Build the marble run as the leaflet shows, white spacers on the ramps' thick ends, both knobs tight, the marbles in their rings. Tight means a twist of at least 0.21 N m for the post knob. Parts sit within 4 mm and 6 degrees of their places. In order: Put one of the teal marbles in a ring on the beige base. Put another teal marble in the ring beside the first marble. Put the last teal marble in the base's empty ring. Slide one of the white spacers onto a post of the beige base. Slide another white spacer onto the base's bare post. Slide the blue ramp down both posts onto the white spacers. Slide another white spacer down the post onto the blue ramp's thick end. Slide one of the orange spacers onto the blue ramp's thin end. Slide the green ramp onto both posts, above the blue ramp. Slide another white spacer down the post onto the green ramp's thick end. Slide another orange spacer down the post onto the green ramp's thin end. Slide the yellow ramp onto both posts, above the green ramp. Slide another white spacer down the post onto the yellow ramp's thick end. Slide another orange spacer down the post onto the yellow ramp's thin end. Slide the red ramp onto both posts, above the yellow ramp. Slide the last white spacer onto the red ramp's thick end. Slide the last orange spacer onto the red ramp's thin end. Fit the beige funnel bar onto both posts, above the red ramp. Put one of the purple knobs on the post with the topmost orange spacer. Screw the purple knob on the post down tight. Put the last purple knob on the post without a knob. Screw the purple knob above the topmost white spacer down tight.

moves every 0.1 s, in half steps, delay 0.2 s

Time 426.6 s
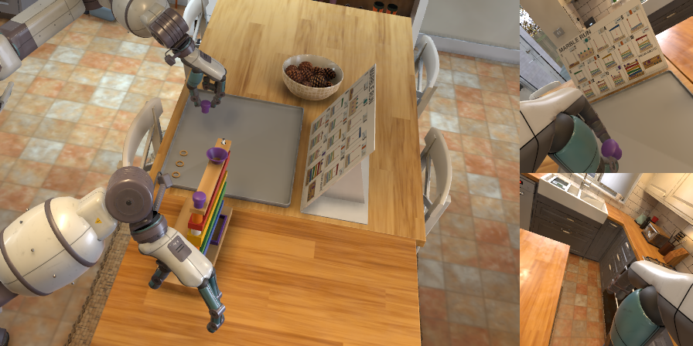C541 R495767456500600500585500447119t521486652i530630654m506630655e379772441 L498792654500600500401500490012t521466653i524422655m509445579e404761746

L514440404499510498500e555472438
L512438405498510499500e560484433
L513442407498510501500
L515442406500510500500
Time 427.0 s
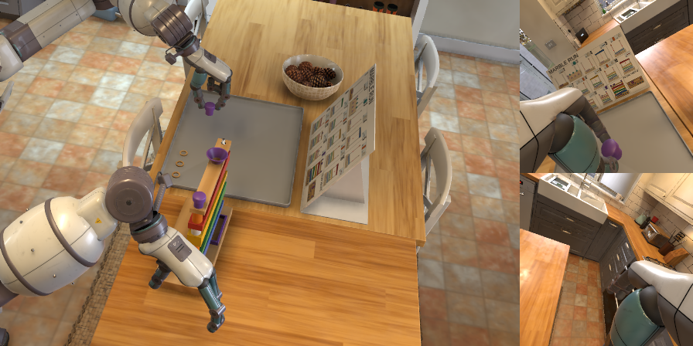C541 R495767456500600500585500447119t521486652i530630654m506630655e379772441 L501782636500600500400500496012t521466653i524422655m509445579e416754733

L514440404499510498500
L512440405499510498500e538456421
L513440407500508500500t502488498m500499500e533456420
L513440407500508500500e530458416
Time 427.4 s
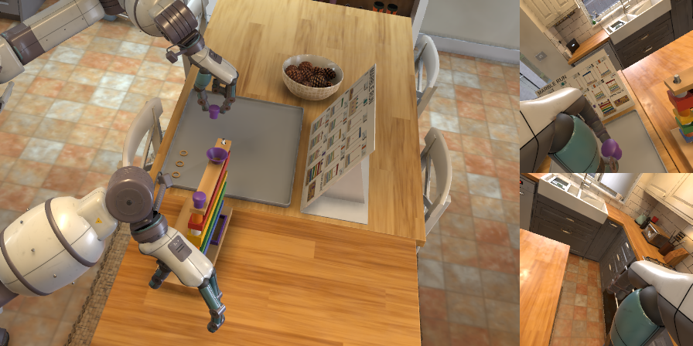C541 R495767456500600500585500447119t521486652i530630654m506630655e379772441 L504768615500600500400500504012t521466653i524422655m509445579e425747717

L513444409499510498500e527466419
L514448417499510498500e522470425
L510458433e517476437
L507468450499504498500e511482453
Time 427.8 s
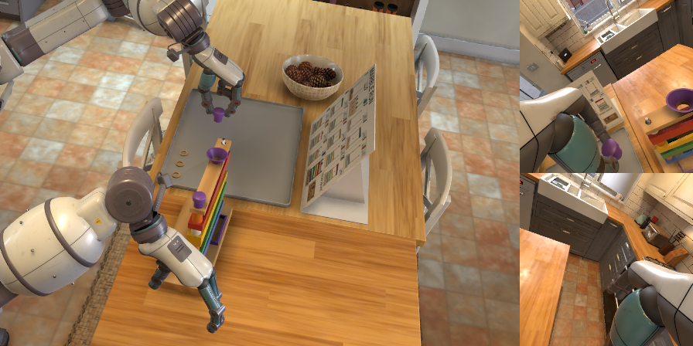C541 R495767456500600500585500447119t521486652i530630654m506630655e379772441 L506758599499600500400499510012t522466653i524422655m509444579e431740700

L504480470499504498500e506490471
Le501494489
hold
hold
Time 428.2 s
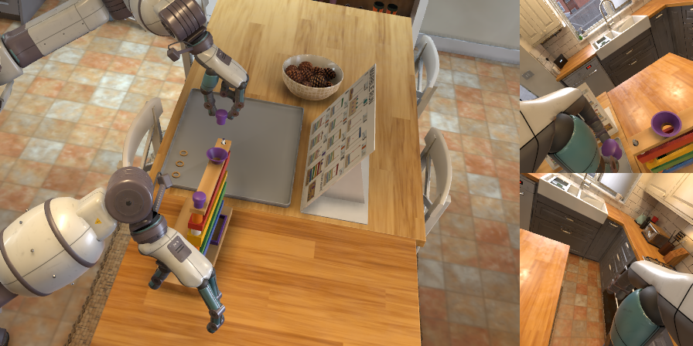C541 R495767456500600500585500447119t521486652i530630654m506630655e379772441 L507753591500600500401500512012t522466653i524422655m509444579e433737693

L500500500
hold
hold
hold
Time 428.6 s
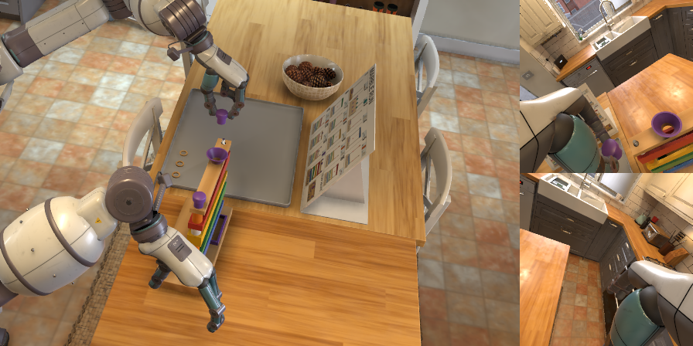C541 R495767456500600500585500447119t521486652i530630654m506630655e379772441 L507753591500600500401500512012t522466653i524422655m509444579e432737693

hold
L505504482
L508510464
L511516453
L511518459
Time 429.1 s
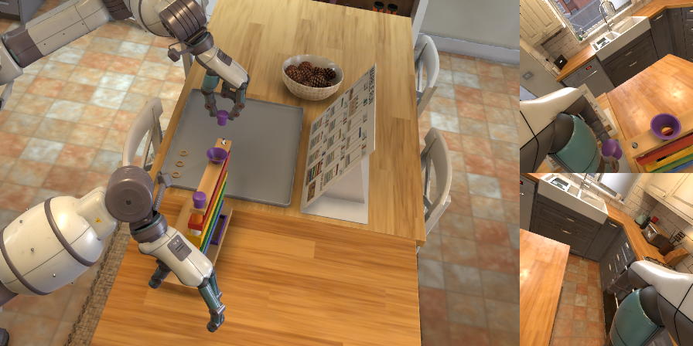C541 R495767456500600500585500447119t521486652i530630654m506630655e379772441 L508754587500600500401500512012t522466653i524422655m509444579e434737690

L505520476
L502522491
L500518500
L501516502
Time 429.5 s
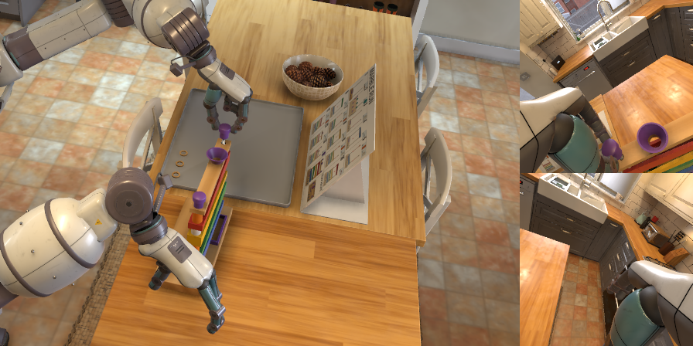C541 R495767456500600500585500447119t521486652i530630654m506630655e379772441 L510758582500600500401500512012t522466653i524422655m509444579e436738686

L500514500
L500512500e499500504
L500506500e497496503
hold
